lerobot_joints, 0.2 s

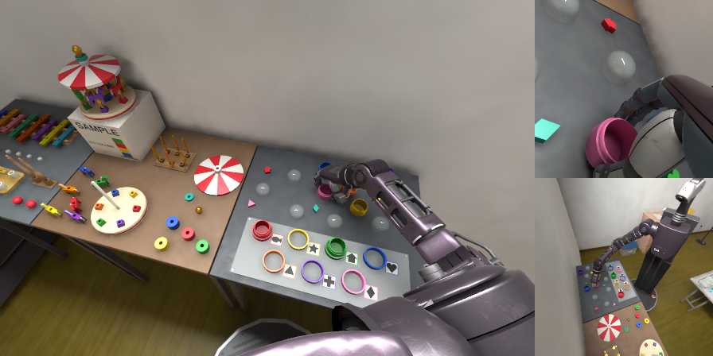R joints 2 42 -6 87 52 -50 -17, 454 -338 27, 0 0 -100, 96 27 0, 44, tips 13 8 105, 20 64 106, 5 65 106, -8 34 55, -18 33 50. Torso joints 717. Base. Head -20 54. Camera 119 -28 678, 55 -20 -81, -34 -94 0
{"j1.pos": 1.8, "j2.pos": 42.3, "j3.pos": -6.5, "j4.pos": 87.0, "j5.pos": 52.3, "j6.pos": -49.5, "j7.pos": -16.6, "grip.pos": 54, "thumb_x.pos": 12.6, "thumb_y.pos": 7.8, "thumb_z.pos": 104.7, "index_x.pos": 19.6, "index_y.pos": 63.7, "index_z.pos": 105.7, "middle_x.pos": 5.5, "middle_y.pos": 64.9, "middle_z.pos": 105.9, "ring_x.pos": -8.1, "ring_y.pos": 33.7, "ring_z.pos": 55.2, "little_x.pos": -17.5, "little_y.pos": 33.3, "little_z.pos": 50.0, "t1.pos": 717.1, "forward.pos": 0.0, "left.pos": 0.0, "turn_left.pos": 0.0, "pan.pos": -20.2, "tilt.pos": 54.4}

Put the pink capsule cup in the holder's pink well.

{"j1.pos": 1.8, "j2.pos": 42.3, "j3.pos": -6.5, "j4.pos": 87.0, "j5.pos": 52.3, "j6.pos": -49.5, "j7.pos": -16.6, "grip.pos": 35, "thumb_x.pos": 12.6, "thumb_y.pos": 14.8, "thumb_z.pos": 104.7, "index_x.pos": 19.6, "index_y.pos": 61.7, "index_z.pos": 105.7, "middle_x.pos": 5.5, "middle_y.pos": 60.9, "middle_z.pos": 104.9, "ring_x.pos": -8.2, "ring_y.pos": 34.3, "ring_z.pos": 55.1, "little_x.pos": -17.5, "little_y.pos": 32.8, "little_z.pos": 50.5, "t1.pos": 717.2, "forward.pos": -0.1, "left.pos": 0.0, "turn_left.pos": 0.0, "pan.pos": -20.0, "tilt.pos": 54.3}
